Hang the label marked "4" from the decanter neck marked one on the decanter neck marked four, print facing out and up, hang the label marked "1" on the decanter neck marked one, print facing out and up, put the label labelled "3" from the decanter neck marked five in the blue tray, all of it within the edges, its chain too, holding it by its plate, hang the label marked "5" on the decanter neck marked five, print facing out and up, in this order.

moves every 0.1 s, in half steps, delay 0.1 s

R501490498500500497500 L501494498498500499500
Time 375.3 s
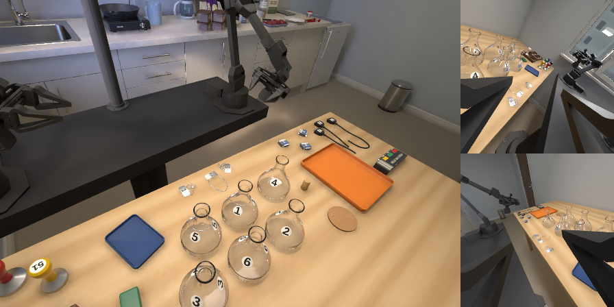C542 R415575357594524525528490405066 L534586426449512415417469546066

L497494487495500483500
L491496472492502462500
L483500455490502440500
L477502443487504427500
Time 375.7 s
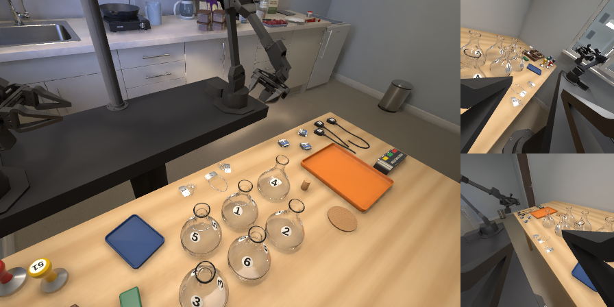C542 R415575357594524525528489405066 L533587424450516415414478547066

L476506437488504423500
L476510434491506423497
L479516434494508425500
L479520434496510425500
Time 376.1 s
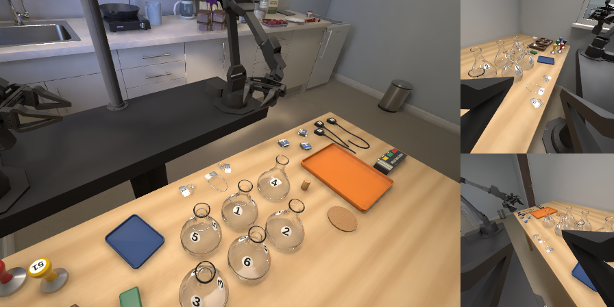C542 R415575357594524525528489405066 L528591415457532416415516550063

L479524434498514426500
L477524433501516426500
L476524431501518426500
L474520430501520426500
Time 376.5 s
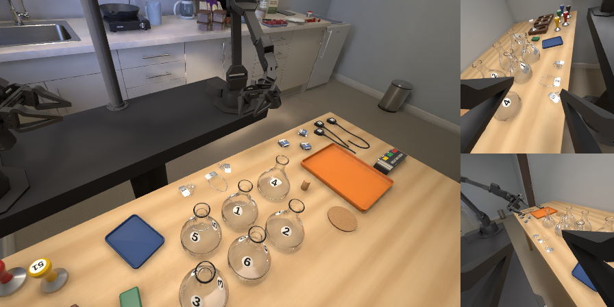C542 R415575357594524525528489405066 L524597405466549420433547557063

L474520430501522426500
L476518431504524426500
L476518431505528427500
L477518430505530427497
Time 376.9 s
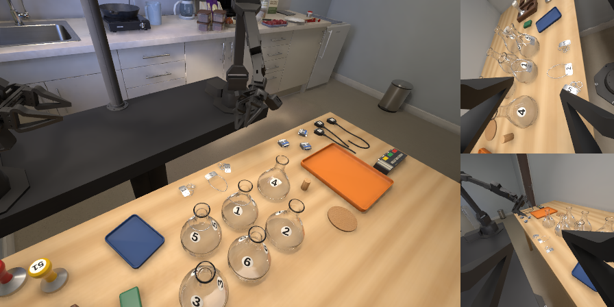C542 R415575357594524525528489405066 L519603396479563425464566566063

L477518433508534427500
L478516435510536428500
L476514437512540428500
L478514435514542426500
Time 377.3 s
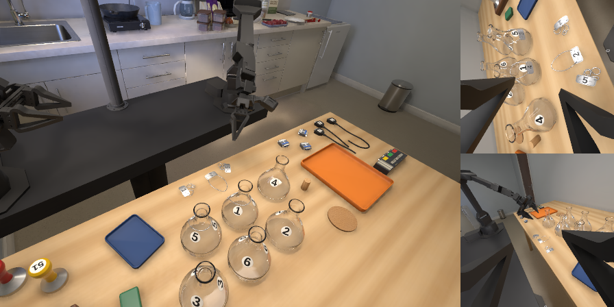C542 R415575357594524525528489405066 L515608387493574433500567574060

L478514435515542427500
L480514435518544430500
L480514435520544431497
L482514436523544434500
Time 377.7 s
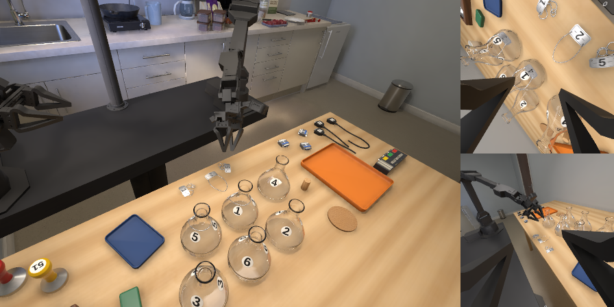C542 R415575357594524525528489405066 L511613378508581442542550576060

L481514438525542438500
L483512442528542440500
L486512445524536448500
L490516446519528461500
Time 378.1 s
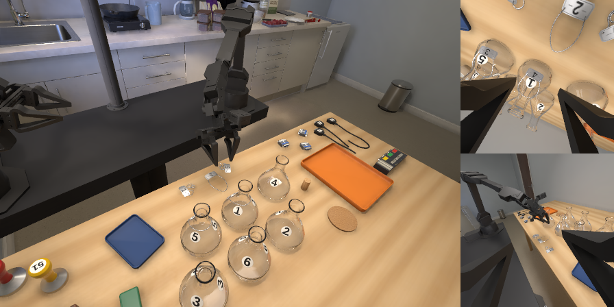C542 R415575357594524525528489405066 L509618369524584452572518567057

L499518445510516475500
L512522448
L520516457497502495500
L520504470
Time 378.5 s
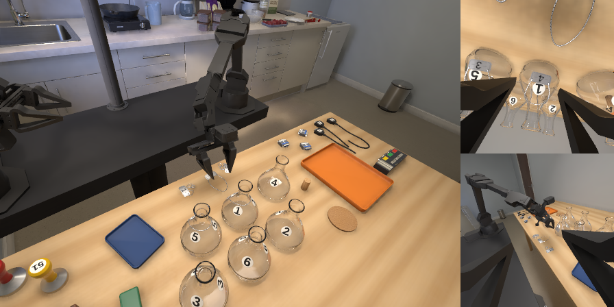C542 R415575357594524525528489405066 L508624363532584456580501560057

hold
hold
hold
L509492479494500501500
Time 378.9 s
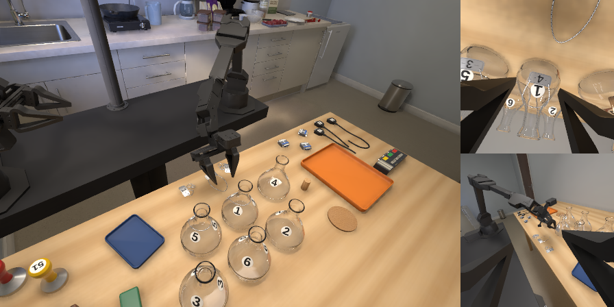C542 R415575357594524525528489405066 L511626361532584456579501561057

L520504472496500499500
L532516464497498497500
L539520462498496496500
L535518464
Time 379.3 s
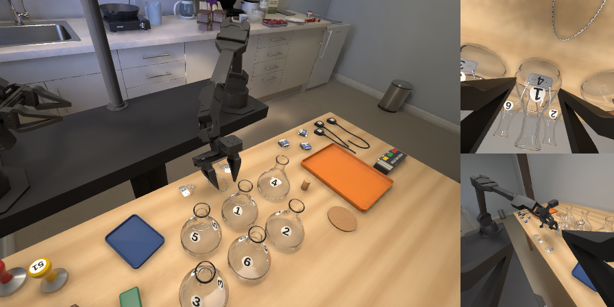C542 R415575357594524525528489405066 L513630358533584457579500561057

L528514469
L520508470
L514504470496500499496
L509496476
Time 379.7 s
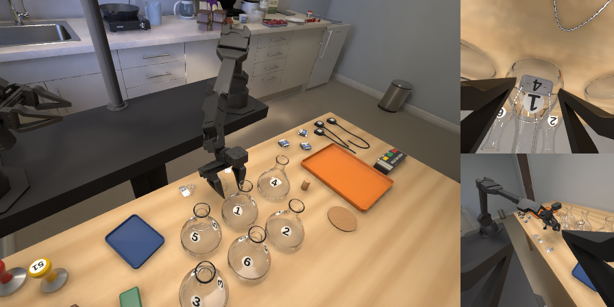C542 R415575357594524525529489405066 L517635355535584458578499562057

hold
L504488488494500501496
L504488488
L504488488494500501496
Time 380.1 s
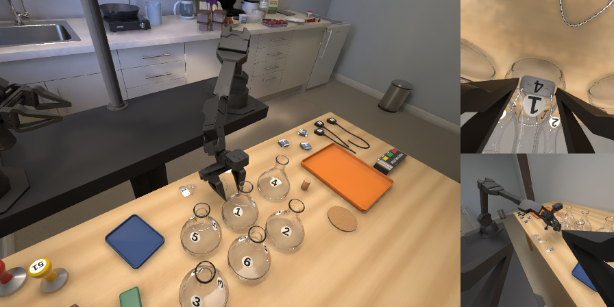C542 R415575357594524525529489405066 L518636354535584458578499562050

hold
L505488491497500500496
hold
L505488491497500500496
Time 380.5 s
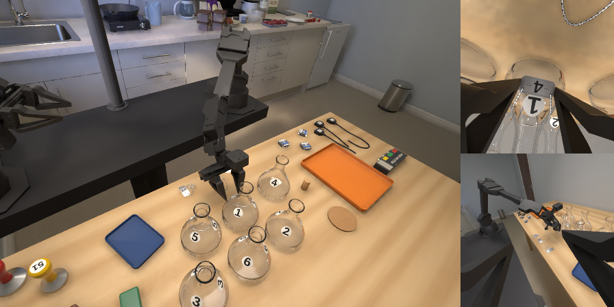C542 R415575357594524525529489405066 L518636353535584458579499562045

hold
L505488491496500499496
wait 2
L503448487493500502500
L501408486491502505500
L503370487491504505500
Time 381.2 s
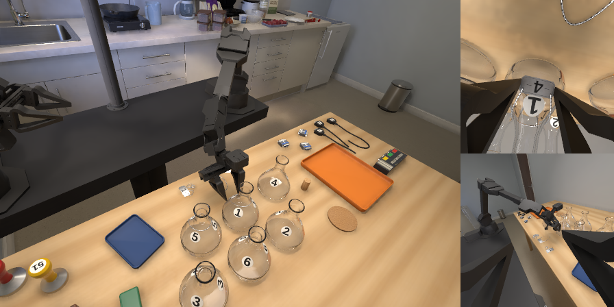C542 R415575357594524525529489405066 L518636354534584458579498561045

L503336487486506504500
L504322488486508504500
L506328487486510504500
L516358474489508504500
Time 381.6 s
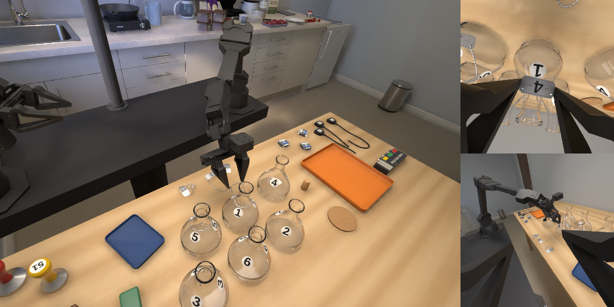C542 R415575357594524525529489405066 L518619353531585457582499557045

L527392457492506504500
L539424439
L548456428
L557478430497500503500
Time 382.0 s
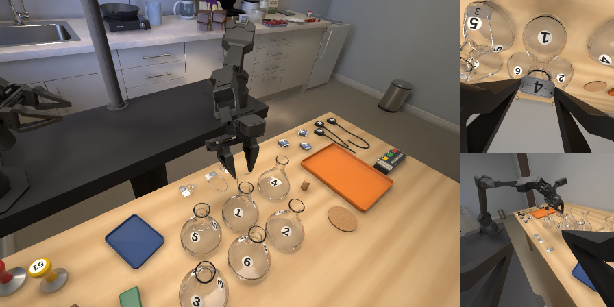C542 R415575357594524525529489405066 L521606347528584454584501554045

L566480448499498504500
L583470490504496508500
L597462533508490512500
L603462563510488513500
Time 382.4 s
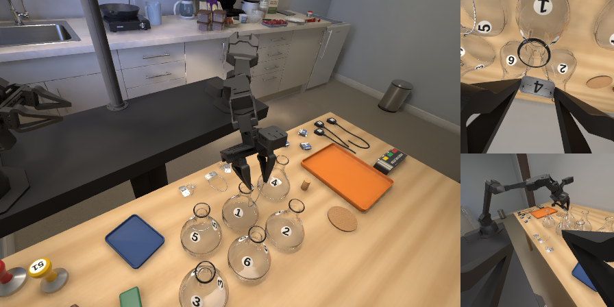C542 R415575357594524525529489405066 L531606341526587457584501554045

L600458576508488512500
L585448577
L569450571
L557454569
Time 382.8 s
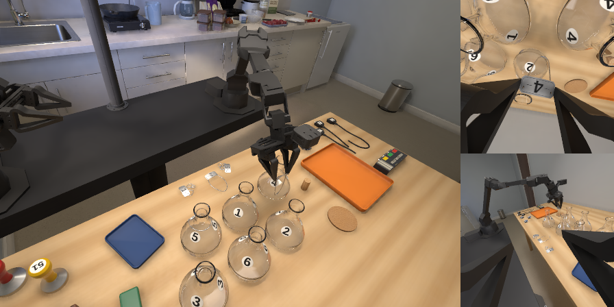C542 R415575357594524525529489405066 L547607353523592467581501559045

L551456567488500498500
L545458562
L538460552
L525462533
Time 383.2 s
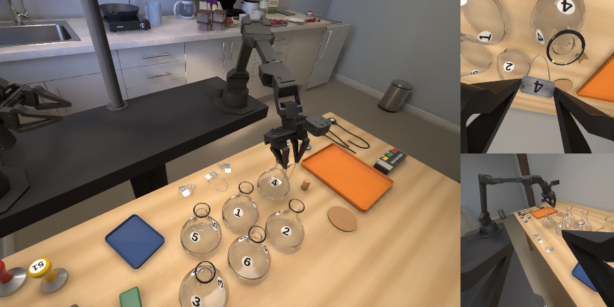C542 R415575357594524525529489405066 L555607363522591466581502559045

hold
L503462505
hold
hold
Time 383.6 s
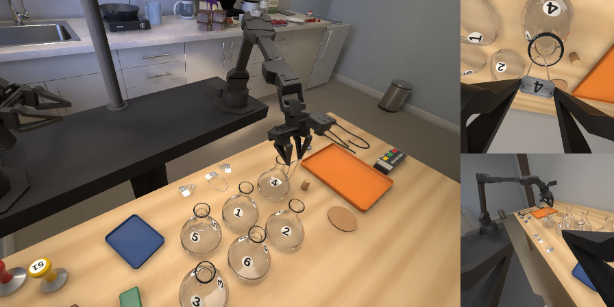C542 R415575357594524525529489405066 L558607366522591466580502559045

hold
hold
hold
hold
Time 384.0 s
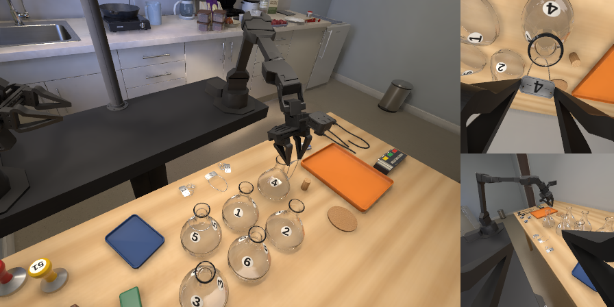C542 R415575357594524525529489405066 L558607366522591466581502559045

hold
hold
hold
L485456509492502501500
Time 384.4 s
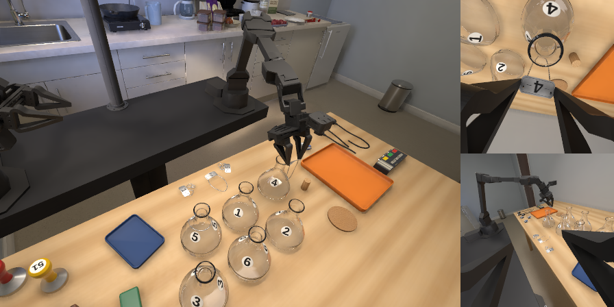C542 R415575357594524525529489405066 L558607366522591466581502559045

L471454520
L461454535
L456458544490502497500
L456464552
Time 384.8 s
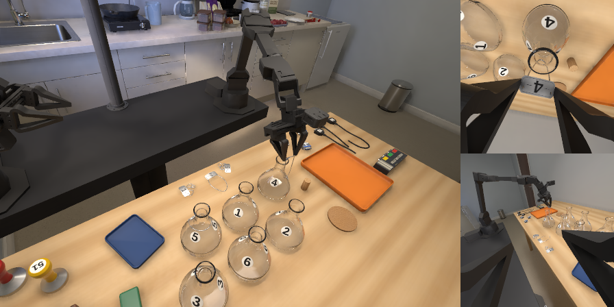C542 R415575357594524525529489405066 L554606371521592466581503559045

L459470554488500496500
L461484554488498496500
L467506548488498493500
L478544531491498492500
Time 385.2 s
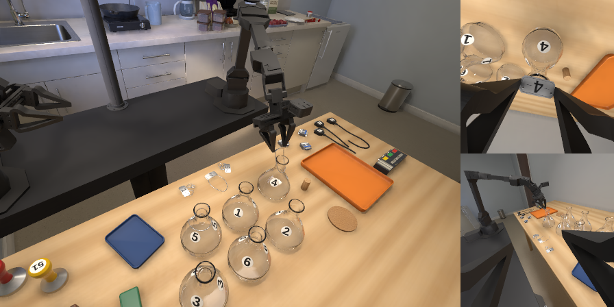C542 R415575357594524525529489405066 L547607379522591464580504560045

L489578514492496491500
L497588503492496491500
L500594500492496491500
L497580500
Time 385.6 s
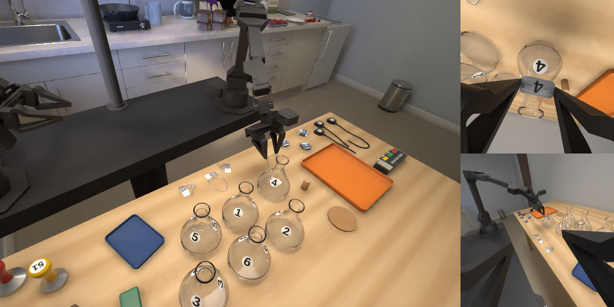C542 R415575357594524525529489405066 L546620383527589462578503563045

L496562502494500495500
L496548502
L496540502
L497526500500502497500
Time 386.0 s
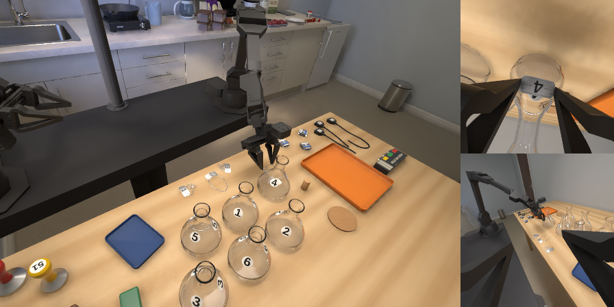C542 R415575357594524525529489405066 L546631383530587461577503564045

hold
hold
hold
L497496495497502500512
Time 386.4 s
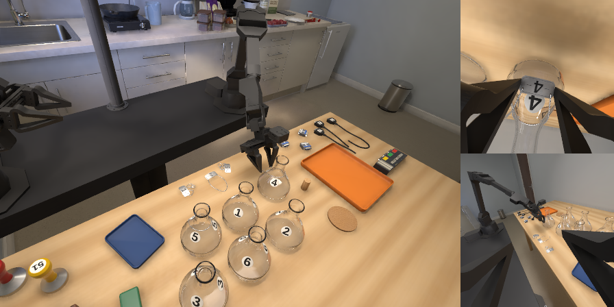C542 R415575357594524525529489405066 L546634384530587461577502564045

hold
hold
L497494497
L497490500
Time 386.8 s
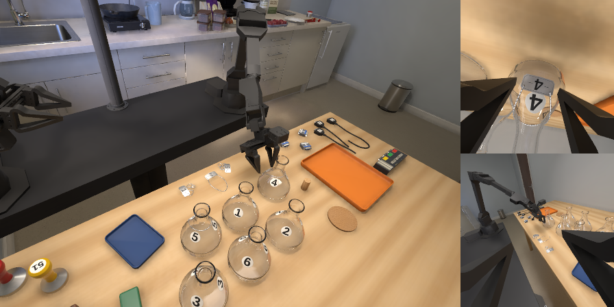C542 R415575357594524525529489405066 L545634384530587461577502563057

L491468505497500500500
L483442512494500501500
L476416520493500502500
L471402523
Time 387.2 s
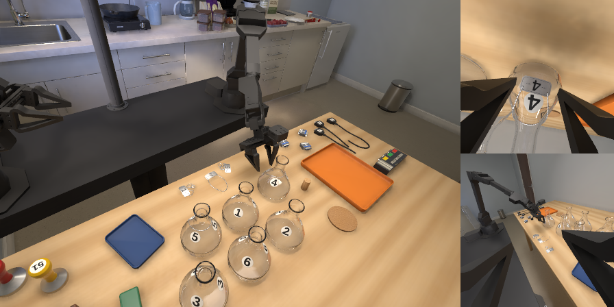C542 R415575357594524525529489405066 L544632385530588462577502564057

L471410526493502502500
L475422524
L483442515
L491458508
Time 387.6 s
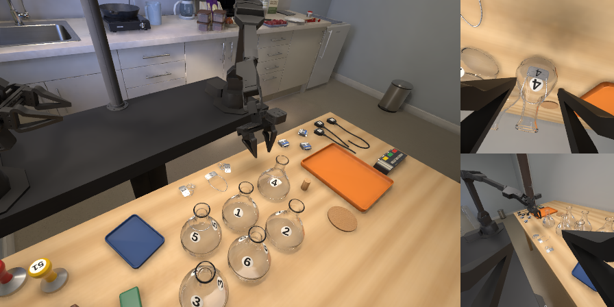C542 R415575357594524525529489405066 L540621390528587461578503563057

hold
hold
L476488488493486515500
L453496475490472531500
